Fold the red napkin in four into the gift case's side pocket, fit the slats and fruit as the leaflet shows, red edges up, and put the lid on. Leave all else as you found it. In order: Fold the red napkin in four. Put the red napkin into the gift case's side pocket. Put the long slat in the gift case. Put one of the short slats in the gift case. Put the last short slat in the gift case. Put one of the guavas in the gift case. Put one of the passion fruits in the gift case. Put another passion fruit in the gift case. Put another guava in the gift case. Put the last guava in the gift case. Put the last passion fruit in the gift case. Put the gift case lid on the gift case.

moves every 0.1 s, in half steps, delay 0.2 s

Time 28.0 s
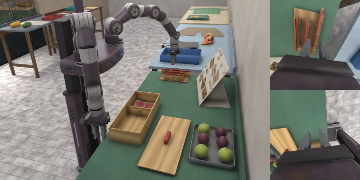C527 R453670467500600500405500532030e446548490 L570674701500600499535501594031e526569678

hold
hold
hold
hold
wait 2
L498498500
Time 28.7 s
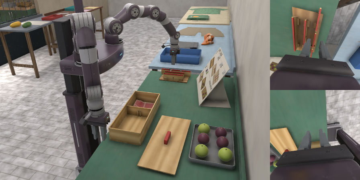C527 R453670467500600500405500532030e446548490 L571674702500600500535500594031e526570679

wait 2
L509516495
L517534492
L521546492
L517548494502502500500
L508548497
L502544498500500498500
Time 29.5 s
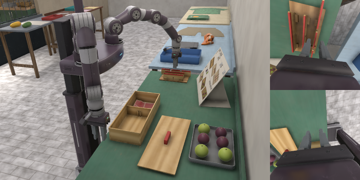C527 R453670467500600500405500532030e446548490 L575683701500600500535500594031e529580677

L500536500
L498526500
L498514500
hold
hold
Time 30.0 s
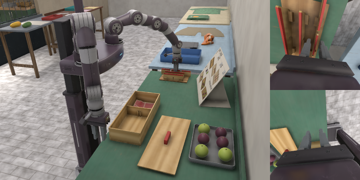C527 R453670467500600500405500532030e446548490 L575692700500600500535500594031e529588677

L498498502500500500469
hold
hold
hold
L498494500
